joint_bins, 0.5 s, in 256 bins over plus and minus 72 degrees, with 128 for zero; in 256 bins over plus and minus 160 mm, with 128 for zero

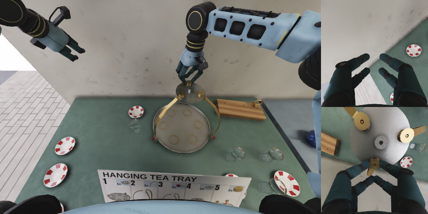R joints 113 24 -109 75 113 -87 -60, 545 -116 299, 0 1 -100, -29 96 0, 16, tips 18 -16 129, 19 17 130, -19 4 126, -19 -6 127. L joints 102 67 -78 103 76 -79 81, 579 327 409, 64 0 -77, -54 -71 -45, 21, tips 19 18 131, 19 -18 131, -19 -18 131, -19 18 131. Torso joints 682. Base. Head 0 52. Camera 129 1 635, 61 0 -79, 0 -100 0

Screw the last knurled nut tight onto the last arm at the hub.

129 129 127 128 129 128 162 3 128 128 128 128 128 128 128 128 128 128 128 128 128 128 128 128 128 128 128 47 128 128 128 128 128 128 128 128 128 128 128 128 128 128 128 128 128 128
